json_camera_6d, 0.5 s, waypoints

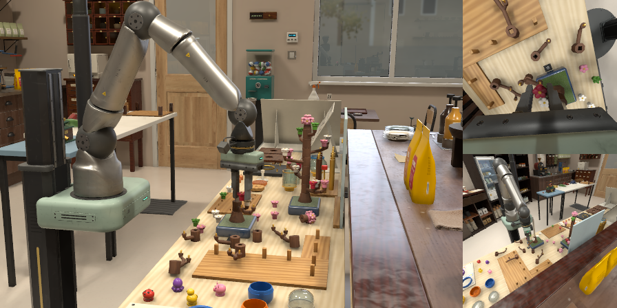R 28 111 1452, 0 98 19, -87 -10 49, 25. Camera 526, 0 -98 -19
{"arm": {"position": [0.028, 0.111, 1.452], "rotation": [-0.496, 0.164, -0.852, -0.868, -0.099, 0.487], "gripper": 0.025}}

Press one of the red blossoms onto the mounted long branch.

{"arm": {"position": [0.028, 0.135, 1.457], "rotation": [-0.496, 0.164, -0.852, -0.868, -0.098, 0.487], "gripper": 0.000}}
